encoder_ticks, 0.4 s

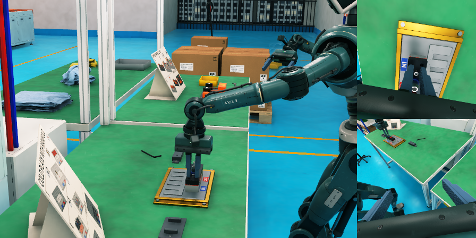R joints -17 65 30 121 -64 75 -49, 365 -287 270, 29 77 -57, 94 -35 0, 110. L joints 61 73 -75 54 91 -75 -100, 415 636 72, 0 0 -100, 99 17 0, 14. Torso joints 432. Base. Camera -86 1964 626, 37 -89 -26, -92 -39 2
1859,2783,2388,3424,1318,2900,1489,110,2743,2877,1195,2667,3081,1199,909,14,432,0,0,2048

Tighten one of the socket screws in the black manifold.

1859,2783,2387,3423,1318,2900,1488,110,2728,2892,1206,2696,3080,1203,1559,14,432,0,0,2048
